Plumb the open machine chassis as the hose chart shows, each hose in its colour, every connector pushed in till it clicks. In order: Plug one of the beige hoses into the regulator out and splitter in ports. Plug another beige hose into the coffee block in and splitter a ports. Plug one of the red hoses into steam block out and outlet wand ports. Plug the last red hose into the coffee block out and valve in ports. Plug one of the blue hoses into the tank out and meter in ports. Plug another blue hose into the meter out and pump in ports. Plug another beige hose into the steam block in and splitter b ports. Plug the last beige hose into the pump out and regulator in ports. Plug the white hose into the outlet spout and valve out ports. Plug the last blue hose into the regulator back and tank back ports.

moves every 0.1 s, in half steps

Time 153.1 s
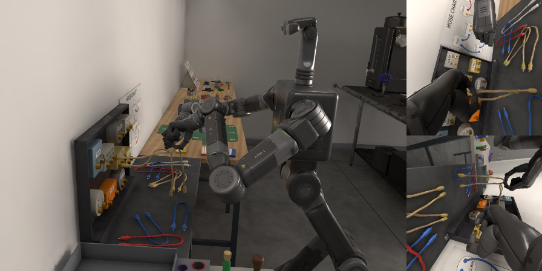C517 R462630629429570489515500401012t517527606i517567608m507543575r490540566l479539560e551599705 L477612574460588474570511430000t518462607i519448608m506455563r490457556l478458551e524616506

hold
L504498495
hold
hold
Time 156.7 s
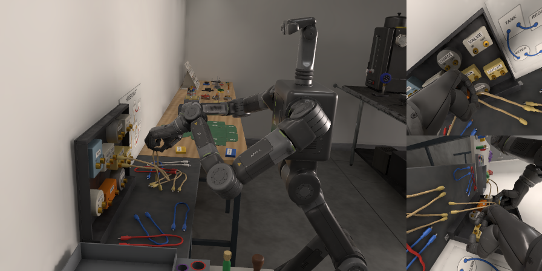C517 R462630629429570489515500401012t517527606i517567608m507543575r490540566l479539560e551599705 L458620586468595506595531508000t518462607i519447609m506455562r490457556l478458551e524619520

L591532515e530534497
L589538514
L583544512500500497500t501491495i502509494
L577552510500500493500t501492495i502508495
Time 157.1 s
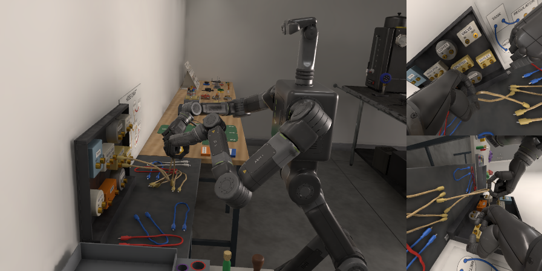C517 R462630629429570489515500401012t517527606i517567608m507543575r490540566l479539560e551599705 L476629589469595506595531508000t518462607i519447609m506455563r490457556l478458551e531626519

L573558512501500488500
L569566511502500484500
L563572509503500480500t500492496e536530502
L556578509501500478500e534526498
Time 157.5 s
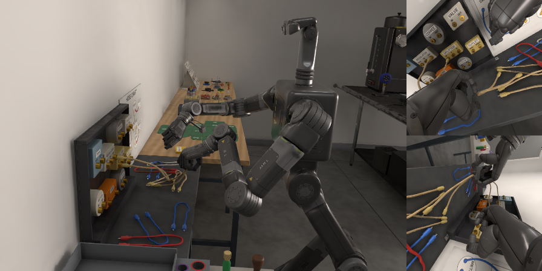C517 R462630629429570489515500401012t517527606i517567608m507543575r490540566l479539560e551599705 L490643591480598507598519508000t519462606i523447609m506455563r490457556l478458551e539634519

L547580507501500478500
L538584506502500477500
L530586503502500477500
L522580501500500483500
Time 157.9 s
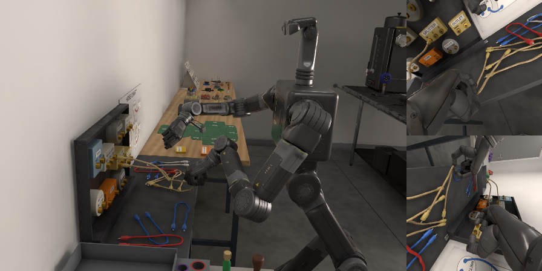C517 R462630629429570489515500401012t517527606i517567608m507543575r490540566l479539560e551599705 L498661593496600508600503508000t519462607i523448609m506455563r490457556l478458551e547639519

L514572501501500488500
L508554499e514506491
L504540498
L501520498
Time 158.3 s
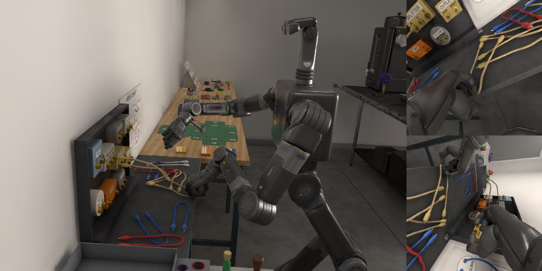C517 R462630629429570489515500401012t517527606i517567608m507543575r490540566l479539560e551599705 L500672593499600508600500508000t519462607i523448609m506455563r490457556l478458551e551641517

hold
hold
Lt500490494i498510493
Lt500488493i498511492
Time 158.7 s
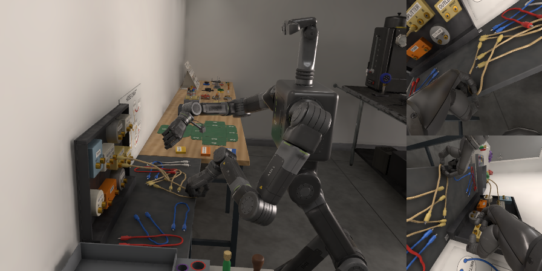C517 R462630629429570489515500401012t517527606i517567608m507543575r490540566l479539560e551599705 L500672593499600508600500508000t518462606i521447609m506455563r490457556l478458551e551641517

Lt501487492i500513491
Lt502485492i502515490
Lt503484490i503516488
hold
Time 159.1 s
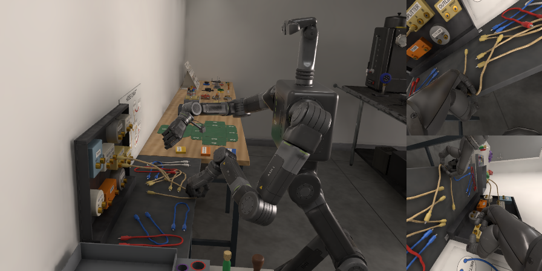C517 R462630629429570489515500401012t517527606i517567608m507543575r490540566l479539560e551599705 L500672593499600509600500508000t517462606i519447609m506455562r490457556l478458551e551641517

hold
hold
Rt500502500i500498500 Li503516488
Rt500503499i500496498m500500499r500500499 Lt502490493i502510492m500500502r500501502l500501501
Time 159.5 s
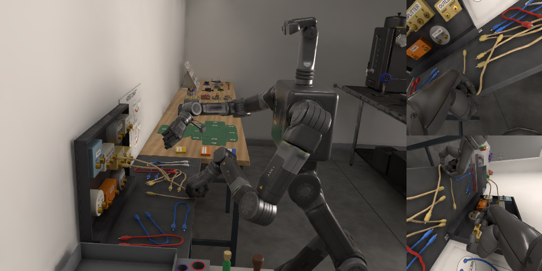C517 R462630629429570489515500401011t517528606i517565608m507543575r490540566l479539560e551599705 L500672593499600508600500509000t517462606i519447609m506455563r490457556l478458551e551641517

Rt500501500i500498500m499500500r499500500 Lt501500499i500498497m500501506r500501504l501502505
Rt501503499i501497499m500500499r500500499l500500499 Lt501508500i499489499m500501510r500502508l501503506
Rt501507498i501493498m500500497r500500497l500500497 Lt500510501i497488500m500501509r500501505l501502506
Rt500499501i500501501m500500501r500500501l500499500 Lt501510501i498490501
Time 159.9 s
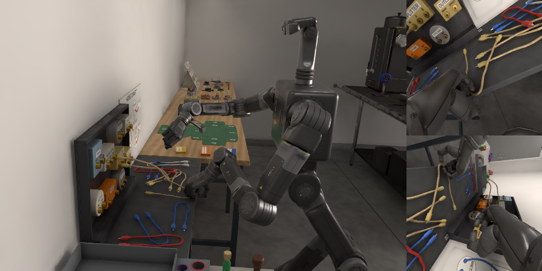C517 R462630629429570489515500401003t518534605i518560606m506543572r490540564l479539558e551599705 L500672593499600508600500509008t517470606i518437607m506457573r490459563l479461557e551641517

Rr500500501 Lt500503500i499496500r500500502
Rm500500502r500500502l500500502 Ll500500502
L501494498r500500502
L500474500500502500500i500501500
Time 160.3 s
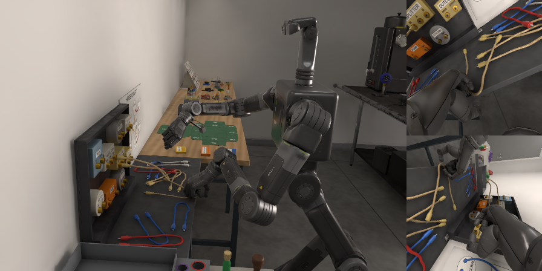C517 R462630629429570489515500401009t517529606i518564608m506543575r490540566l479539560e551599705 L500672593499600508600500508011t518471606i518434607m506457574r490459565l478461560e551641517

L498450503498504499500r500501501
L492424511496510499500r500501501
L487406520492516501500
L481400529487522500500e432460544
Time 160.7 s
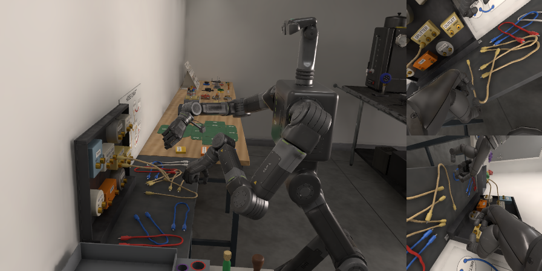C517 R462630629429570489515500401010t517529606i518564608m506543575r490540566l479539560e551599705 L498656596499600504600501500010t518471606i518435608m506457574r490460566l479461560e545638522

L477402538486526499500e428450551
L472404544484530501500e428442556
L469408542483532502500
L465422524482532504500e437436528
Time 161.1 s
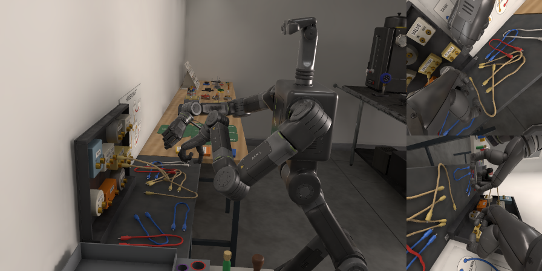C517 R462630629429570489515500401010t517529607i518564608m506543575r490540566l479539560e551599705 L491637605498600493598500479010t518471606i518435608m506457574r490460566l479461560e530626532

L464442498484532505500e438432489
L472484464484532505500e452442440
L483522435485532506500e478468409
L494544424485534506500e504492401
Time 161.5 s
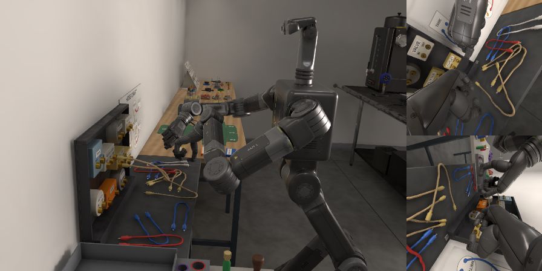C517 R461631629429570489515500401010t517529607i518564608m506543575r490540566l479539560e551599704 L486636596491598481590500457010t518471606i518435608m506457574r490460566l479461560e521615523

R504500495 L501548428487534508500e518504409
R501508486 L504550434486534509500e528510416
R498520469500502500500 L503552435486532509500e535514419
R494532451500508500500 L500552436487532510500
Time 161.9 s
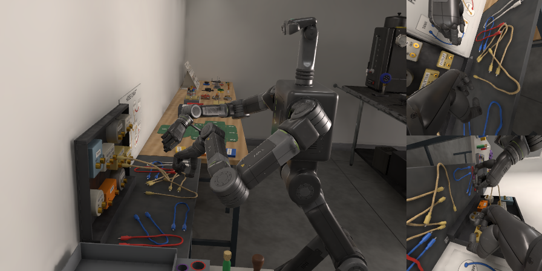C517 R461633625429570490514500401010t517529607i518564608m506543575r490540566l479539560e550601703 L485646582480595475577500437010t518471606i518435608m506457574r490460566l479461560e526617505

R492542437502514501500 L500552436487532510500
R492550427502520501500 L499552434488532513500
R493550422500526500500 L497552433489532514500
R492550424500528500500 L493552435490534513500
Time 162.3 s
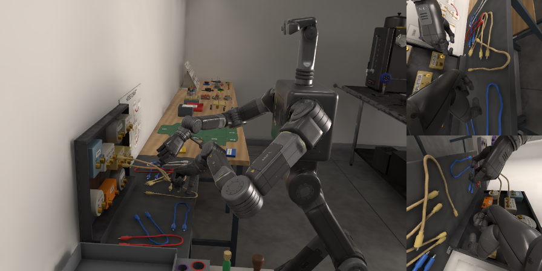C517 R459644611428570501499500400010t517529607i518564608m506543575r490540566l479539560e544610693 L484657569465590473560500420010t518471606i518435608m506457574r490460566l479461560e534616488

R490548426500528500500 L488552439490534513500
R492548427502524501500 L472550444491532516500
R493546432502520501500 L453544455492532517500
R495538446 L434522486494532515500
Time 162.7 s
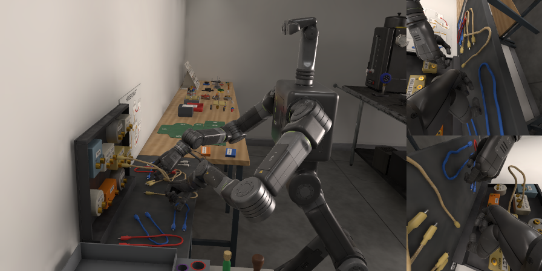C517 R457654597430570513483501401010t517529607i518564608m506543575r490540566l479539560e542623677 L476667559450584477540499408010t518471606i518435608m506457574r490460566l479461560e540612477

R495530459499504502500 L416502512495534516500e460468513
R497514480 L407490528495534516500
R501504496 L401490526495532516500
R502498501500500500500 L401492519498530516500
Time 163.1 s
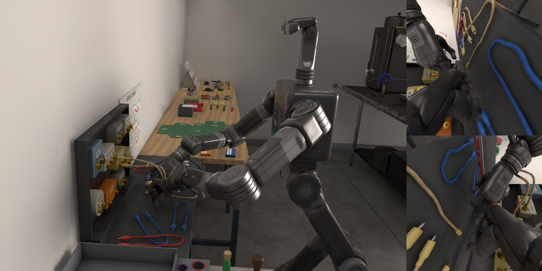C517 R456657593429570513482500402010t517529607i518564608m506543575r490540566l479539560e542626671 L456666563437576488518499402010t518471606i518435608m506457574r490460566l479461560e531605482

L402492512499528514500
L408488507500524513500e431420549
L415482504500520510500
L426476502500514507500
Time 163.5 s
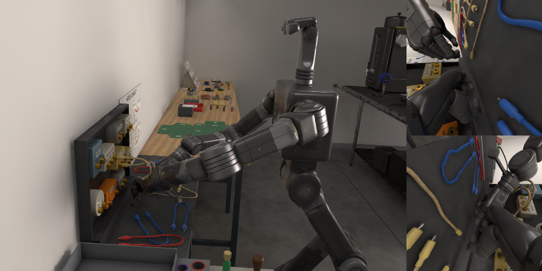C517 R456657593429570513482501402010t517529607i518564608m506543575r490540566l479539560e541626671 L436664565429570499501500400010t518471606i518435608m506457574r490460566l479461560e517591492

L437468501499506504500
L460474500
L482484501
hold
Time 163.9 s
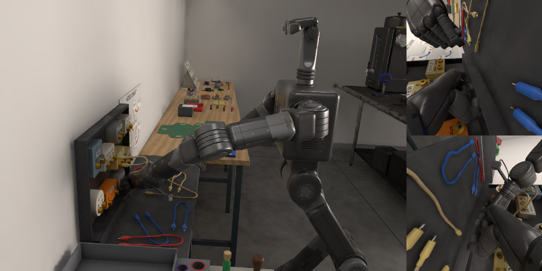C517 R457657593429569513483501402010t517529607i518564608m506543575r490540566l479539560e541626671 L431660565427568501498500400010t518471606i518435608m506457574r489461565l478461560e511580501

hold
hold
Lr500499501
Lm500499501
